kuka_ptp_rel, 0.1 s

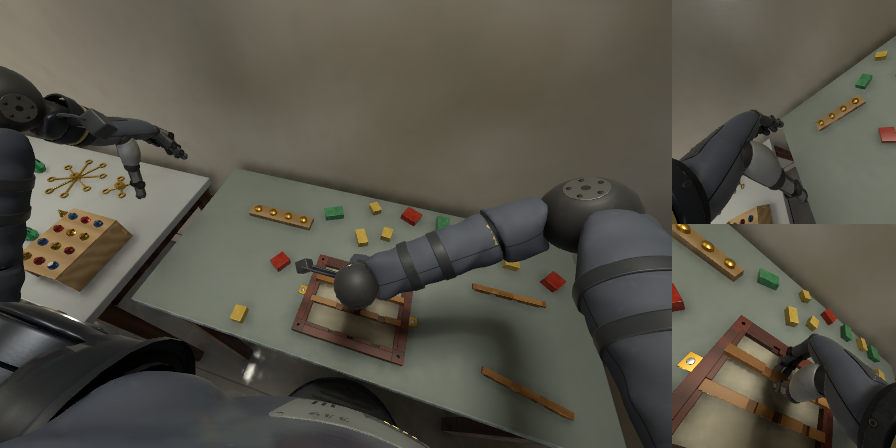R joints 84 1 -122 111 -137 80 -52, 386 53 38, -8 2 -100, 100 -5 -8, 8, tips 15 35 125, 24 58 126, 6 59 125, -10 41 57, -20 38 56. L joints -4 59 41 123 68 -98 10, 399 462 289, 0 0 -100, -100 0 0, 96, tips 15 12 123, 21 -106 124, 4 -106 125, -13 -107 122, -28 -104 102. Torso joints 781. Base. Camera 121 21 635, 58 17 -80, 28 -96 0

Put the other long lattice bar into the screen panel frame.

R: PTP_REL {A1 0.03, A2 0.16, A3 -0.07, A4 0.16, A5 -0.08, A6 -0.02, A7 0.03}
R: GRIP(0.0)
